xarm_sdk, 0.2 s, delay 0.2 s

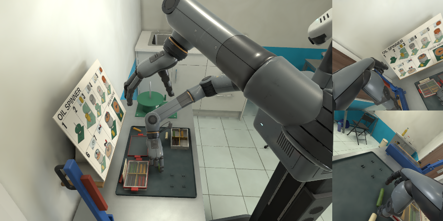R 485 -228 40, 0 3 -100, 4 100 3, 41, tips 17 7 124, 27 85 125, 6 44 75, -13 40 67. L 534 -76 538, 0 0 -100, -100 0 0, 96, tips 17 13 122, 29 -106 123, 6 -107 125, -18 -107 121. Camera 592 439 859, -16 -79 -59, -98 18 3
right.set_servo_cartesian([484.8, -228.3, 40.3, 178.5, -0.3, 177.6])
right.set_gripper_position(359)
right.move_thumb(16.9, 7.3, 123.5)
right.move_index(27.0, 85.2, 125.4)
right.move_middle(5.6, 43.5, 74.6)
right.move_ring(-13.1, 40.2, 66.7)
left.set_servo_cartesian([533.7, -75.8, 537.7, -180.0, 0.0, -90.0])
left.set_gripper_position(850)
left.move_thumb(16.9, 12.6, 122.0)
left.move_index(29.1, -106.0, 123.5)
left.move_middle(5.6, -106.9, 124.6)
left.move_ring(-18.0, -107.0, 121.0)

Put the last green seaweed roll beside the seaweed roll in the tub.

right.set_servo_cartesian([484.6, -226.2, 33.0, 178.4, -0.2, 178.8])
right.set_gripper_position(362)
right.move_thumb(16.7, 7.1, 123.6)
right.move_index(27.4, 85.4, 125.4)
right.move_middle(5.6, 43.5, 74.7)
right.move_ring(-13.1, 40.2, 66.8)
left.set_servo_cartesian([534.1, -75.5, 537.6, -180.0, 0.0, -90.0])
